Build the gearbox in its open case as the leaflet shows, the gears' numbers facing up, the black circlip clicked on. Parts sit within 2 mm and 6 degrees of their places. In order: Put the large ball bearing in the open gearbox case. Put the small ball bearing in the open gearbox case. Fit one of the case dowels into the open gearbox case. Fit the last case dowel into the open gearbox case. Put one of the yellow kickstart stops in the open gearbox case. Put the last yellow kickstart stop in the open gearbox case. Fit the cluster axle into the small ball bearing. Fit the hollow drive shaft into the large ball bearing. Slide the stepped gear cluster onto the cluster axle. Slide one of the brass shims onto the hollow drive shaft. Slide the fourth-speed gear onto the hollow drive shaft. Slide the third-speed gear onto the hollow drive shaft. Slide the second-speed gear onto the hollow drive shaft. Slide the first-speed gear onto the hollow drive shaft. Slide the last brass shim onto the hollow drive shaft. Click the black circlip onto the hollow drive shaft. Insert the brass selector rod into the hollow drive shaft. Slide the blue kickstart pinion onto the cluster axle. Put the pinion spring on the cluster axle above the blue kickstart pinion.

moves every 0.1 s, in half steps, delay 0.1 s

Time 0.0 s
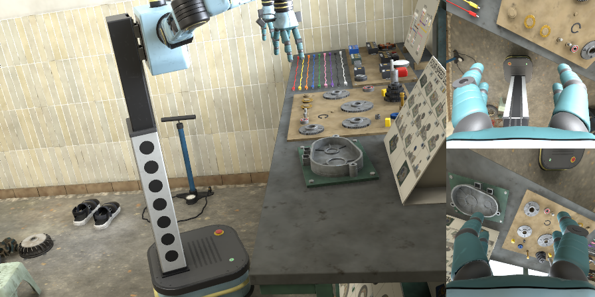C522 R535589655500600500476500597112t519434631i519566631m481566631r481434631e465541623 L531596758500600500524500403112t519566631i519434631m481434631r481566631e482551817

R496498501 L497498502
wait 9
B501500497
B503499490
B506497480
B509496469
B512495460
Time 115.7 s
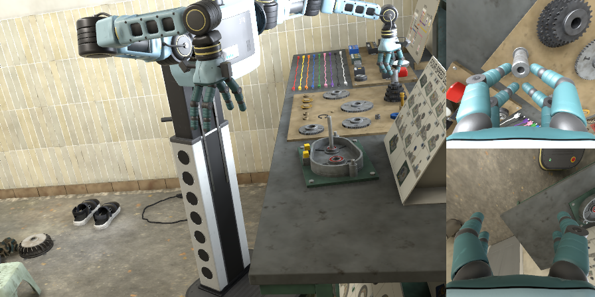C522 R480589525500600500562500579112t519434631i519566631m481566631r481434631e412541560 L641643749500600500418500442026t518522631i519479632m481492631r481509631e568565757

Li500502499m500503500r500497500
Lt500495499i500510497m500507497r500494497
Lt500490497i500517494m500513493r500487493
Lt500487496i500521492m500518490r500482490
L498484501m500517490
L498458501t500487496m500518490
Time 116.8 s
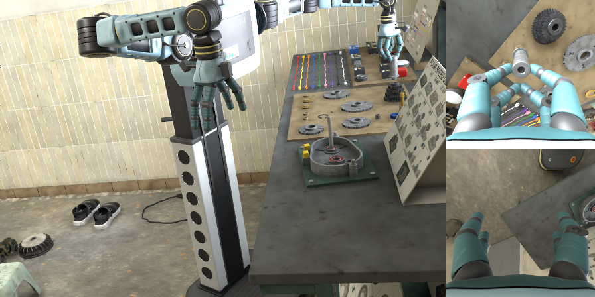C522 R480589525500600500562500579112t519434631i519566631m481566631r481434631e412541560 L640624745500600500418500443021t518520631i519482631m481495630r481506630e565563760

L460456385500514500500
L453482372500514500500
L448496366498516501500
L446502366498514501500
L444502367498516501500
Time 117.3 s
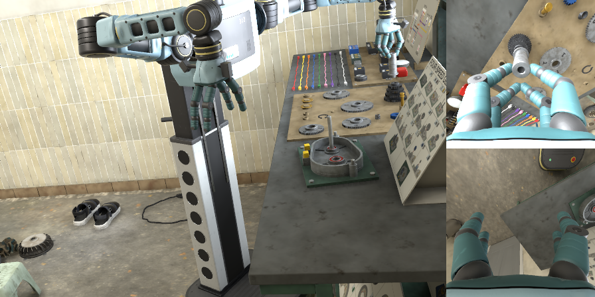C522 R480589525500600500562500579112t519434631i519566631m481566631r481434631e412541560 L632620720501600501412501452021t518520631i519482631m481495630r481506630e565563760

L441502366498516501500
L440502368498516501500
L437502367497516500500
Re500500500 L436502370497516500500e540500457
L433502372496516501500e542498450
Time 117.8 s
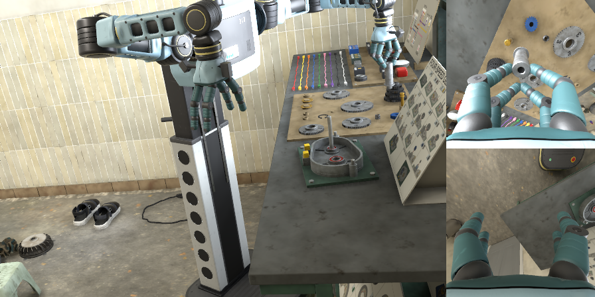C522 R480589525500600500562500579112t519434631i519566631m481566631r481434631e412541560 L620621693501600501408501462021t518520631i519482631m481495630r481506630e572564753

L432502374498516501500e546496442
L430502375498514501500e548498434
L428502376498514501500e547502426
L427502377498516501500e547502419
L424502380497516500500e543500415
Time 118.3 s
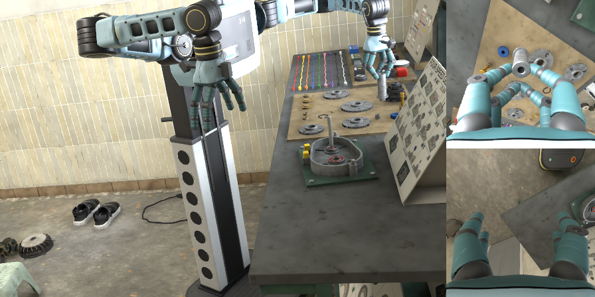C522 R480589525500600500562500579112t519434631i519566631m481566631r481434631e412541560 L606622667500600501404500472021t518520631i519482631m481495630r481506630e582564740

L422500381497516500500e540500407
L420500382497516500500e535500401
L419500383498516501500e530502394
L419502383498516501500e524502389
L417502385498514501500e516506385
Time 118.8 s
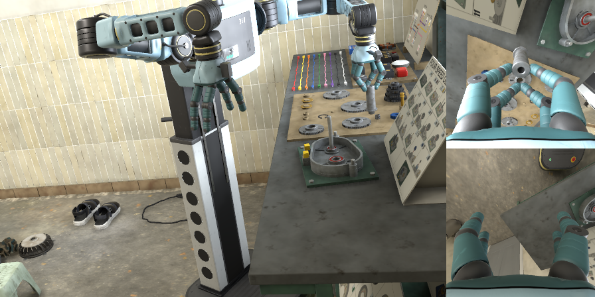C522 R480589525500600500562500579112t519434631i519566631m481566631r481434631e412541560 L590623643500600501401500483021t518520631i519482631m481495630r481506630e589564719

L414502387497514500500e508504381
L412502388496516501500e499504383
L409502391496516501500
L410502392497516500500
L409502393497516500500
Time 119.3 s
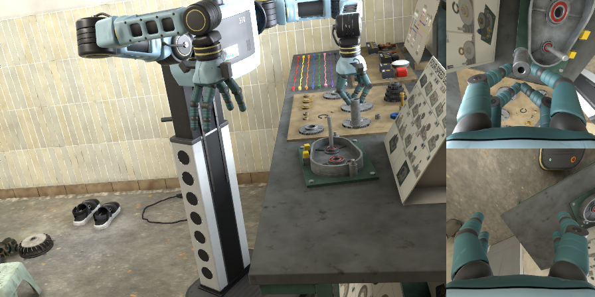C522 R480589525500600500562500579112t519434631i519566631m481566631r481434631e412541560 L573624619500600501400500494021t518520631i519482631m481495630r481506630e589565694

L409510396497514500500
L411524402497514500500
L428538422497512500500
L451550449
L473544475
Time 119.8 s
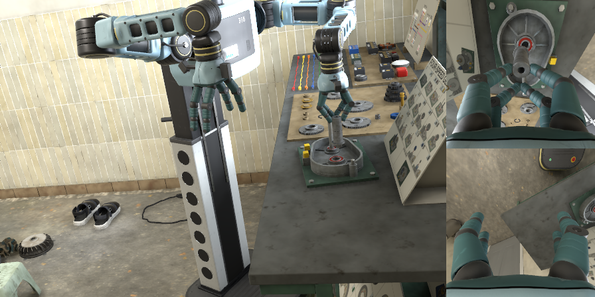C522 R480589525500600500562500579112t519434631i519566631m481566631r481434631e412541560 L557630600500600501400500503021t518520631i519482631m481495630r481506630e580568673

L490528493496502501500
L497512500
hold
hold
hold
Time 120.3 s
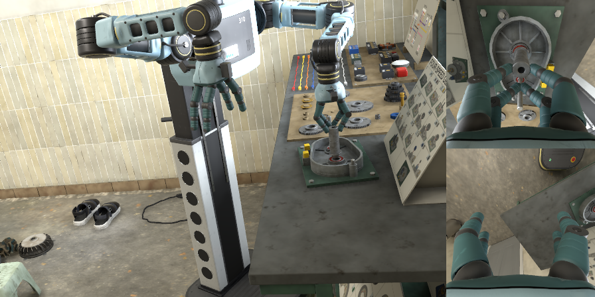C522 R480589525500600500562500579112t519434631i519566631m481566631r481434631e412541560 L555634599500600500400500504021t518520631i519482631m481495630r481506630e579570671

hold
hold
L501496504
L500496507
hold
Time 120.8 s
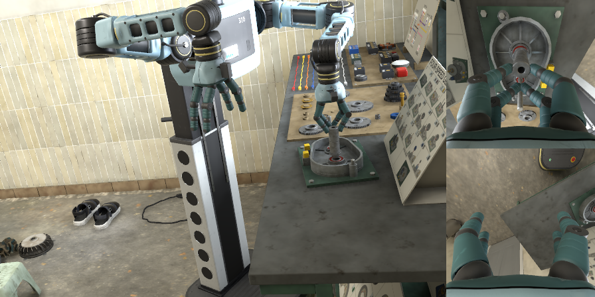C522 R480589525500600500562500579112t519434631i519566631m481566631r481434631e412541560 L555634599500600500400500504021t518520631i519482631m481495630r481506630e580570672

hold
hold
L502500503
L502504503
L502506503
